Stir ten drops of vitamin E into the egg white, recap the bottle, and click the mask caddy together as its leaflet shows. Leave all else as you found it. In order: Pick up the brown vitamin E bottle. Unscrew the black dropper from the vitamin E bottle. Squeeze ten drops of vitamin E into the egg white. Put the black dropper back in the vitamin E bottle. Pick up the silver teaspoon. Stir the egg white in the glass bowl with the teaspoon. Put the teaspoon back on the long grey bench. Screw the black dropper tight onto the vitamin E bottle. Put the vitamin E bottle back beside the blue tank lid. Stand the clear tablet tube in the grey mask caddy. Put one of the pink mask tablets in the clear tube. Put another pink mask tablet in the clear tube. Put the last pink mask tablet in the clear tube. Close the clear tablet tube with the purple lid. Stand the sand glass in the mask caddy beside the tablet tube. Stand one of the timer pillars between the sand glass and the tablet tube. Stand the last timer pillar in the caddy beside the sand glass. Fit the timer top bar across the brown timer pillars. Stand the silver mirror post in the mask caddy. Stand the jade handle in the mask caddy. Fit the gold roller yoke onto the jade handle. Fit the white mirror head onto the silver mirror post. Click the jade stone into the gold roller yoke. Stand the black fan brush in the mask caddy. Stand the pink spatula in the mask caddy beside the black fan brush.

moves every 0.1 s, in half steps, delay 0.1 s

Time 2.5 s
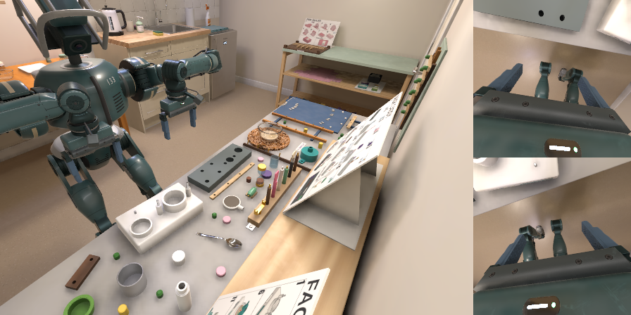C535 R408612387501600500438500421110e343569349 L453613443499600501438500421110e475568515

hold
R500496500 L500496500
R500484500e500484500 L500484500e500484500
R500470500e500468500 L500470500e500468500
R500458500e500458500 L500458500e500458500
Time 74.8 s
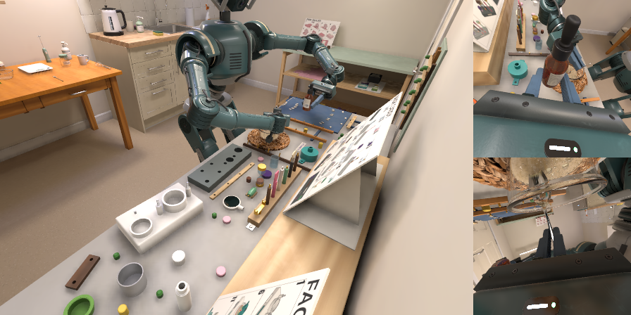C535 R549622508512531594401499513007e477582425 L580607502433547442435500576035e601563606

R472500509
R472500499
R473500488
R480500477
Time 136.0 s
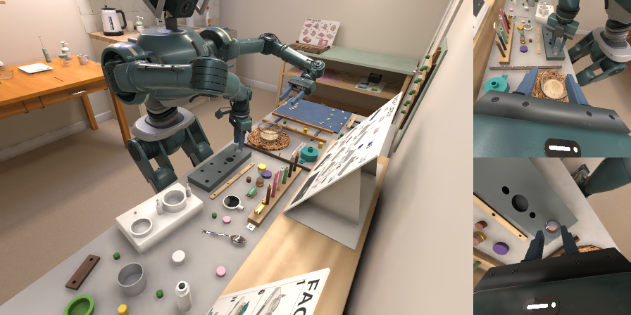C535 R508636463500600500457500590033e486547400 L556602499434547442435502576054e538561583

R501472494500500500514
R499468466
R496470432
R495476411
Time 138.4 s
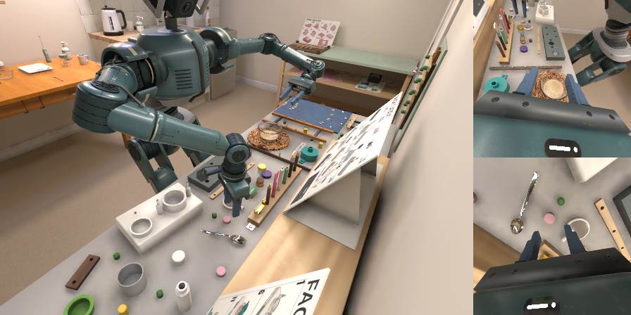C535 R503638377500600500456500590047e437551360 L556602499434547442435502576054e538561583

Re504494502
hold
R498500501
hold
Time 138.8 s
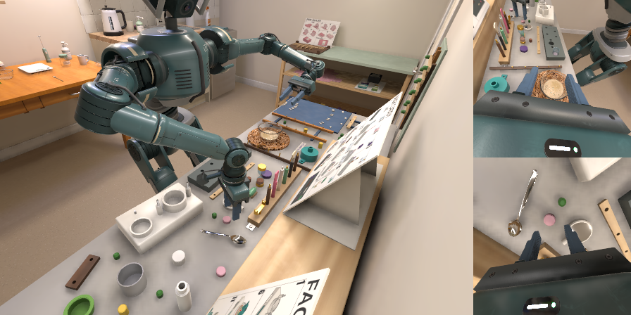C535 R503640377500600500456500590047e438551360 L556602499434547442435502576054e538561583

hold
R494504495500500500490
R487512490
R484524489
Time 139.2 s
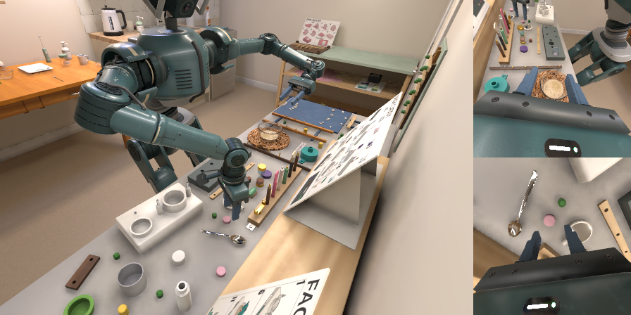C535 R502641376500600500456501590040e437552360 L556602499434547442435502576054e538561583

R486532491
R491530494
R496522498
hold
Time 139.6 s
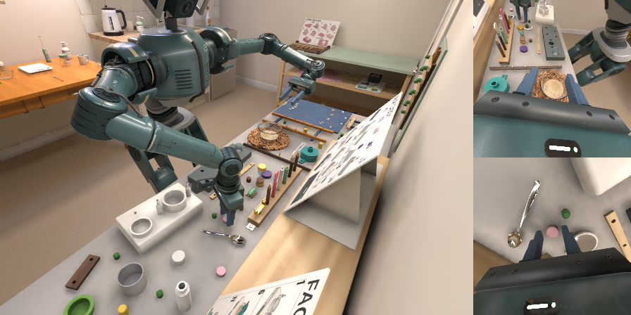C535 R500646374500600500456500590037e436554360 L556602499434547442435502576054e538561583

R500502500
R500500500500500500463
hold
hold
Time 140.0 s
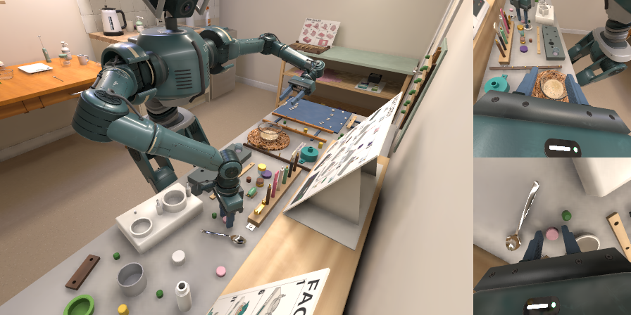C535 R500648374500600500456500590036e436555360 L556602499434547442435502576054e538561583

hold
hold
hold
hold
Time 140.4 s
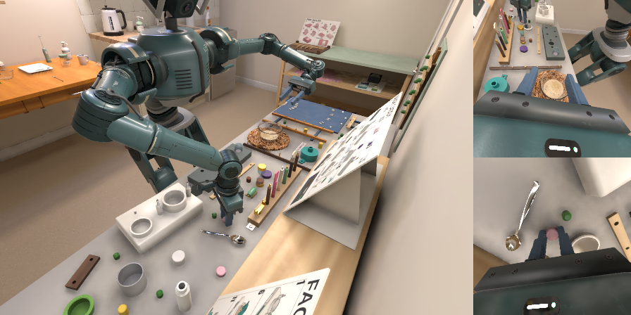C535 R499648374500600500456500590023e436555360 L556602499434547442435502576054e538561583

hold
R500484500
R500462500
R502432499
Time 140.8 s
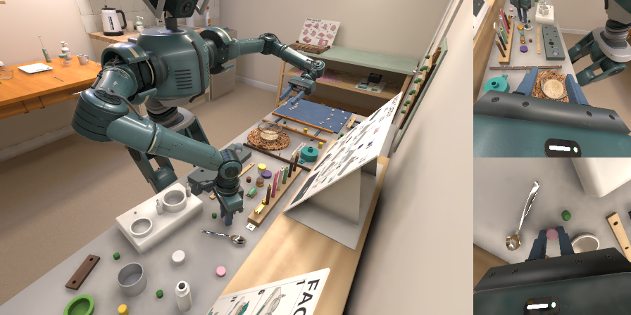C535 R499647374500600500456500590023e436554359 L556602499434547442435502576054e538561583

R500408497
R500396500e477454503
R500398507e481454505
R504416535e495464506
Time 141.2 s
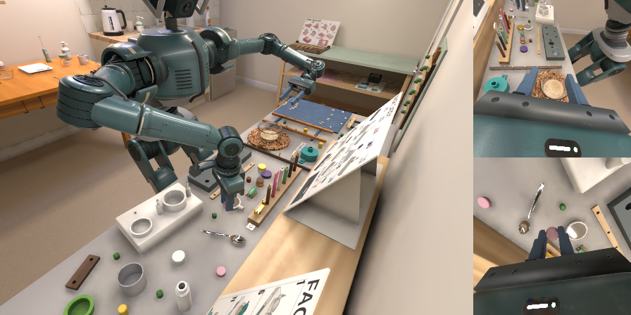C535 R500628374501600500456501590023e430546359 L556602499434547442435502576054e538561583

R507442565e516468511
R509478588e535476513
R509504601e549486515
R510514606e560490520
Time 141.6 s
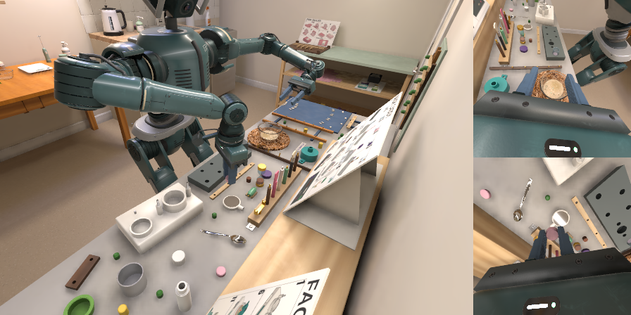C535 R501615387500600499456501590023e433539362 L556602499434547442435502576054e538561583

R511516607
R508516607
R508514607
R510514606502502499500
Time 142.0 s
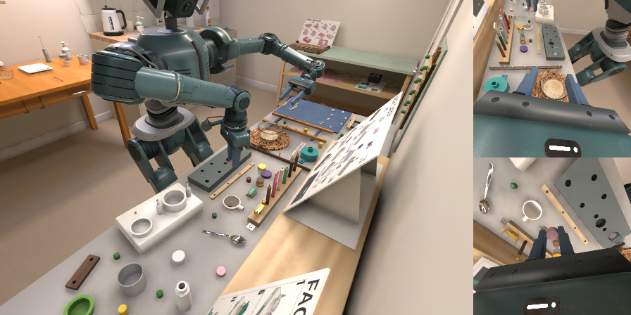C535 R503618411500600499456501590023e448537367 L556602499434547442435502576054e538561583

R510516606e577496552
R510516606
R510514606
R510514606
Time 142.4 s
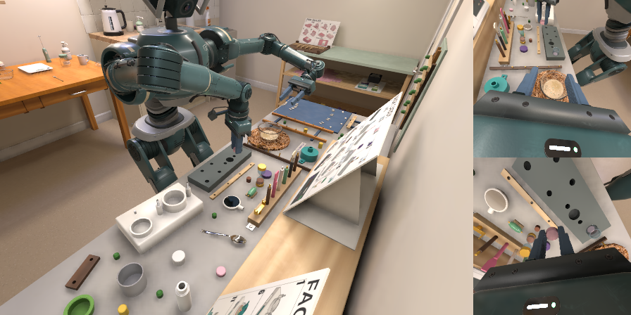C535 R505622435500600500457501590023e466537378 L556602499434547442435502576054e538561583

R509514604
R507518595
R506522578
R505528546
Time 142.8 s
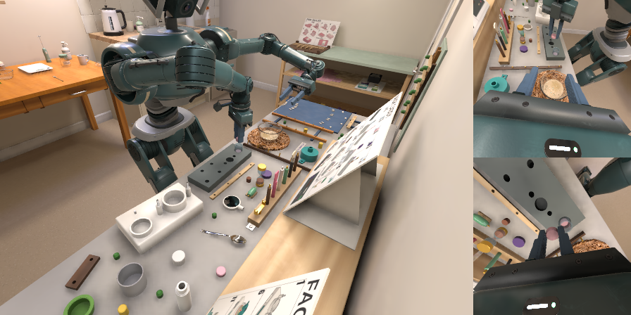C535 R507625457500600500457500590023e480540394 L556602499434547442435502576054e538561583

R503530518
R502518503
R500506500
hold
